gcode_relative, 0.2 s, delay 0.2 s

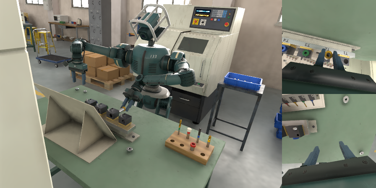R 439 -313 182, 0 -1 -100, 0 -100 1, 66. L 446 26 84, 75 -15 -64, 19 98 -1, 25. Base. Camera 1327 496 631, -84 -36 -41, -41 91 6

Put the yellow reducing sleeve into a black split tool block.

T2 G91 G1 X3.2 Y-0.9 Z0.2 A0.0 B0.0 C0.0 S13.1
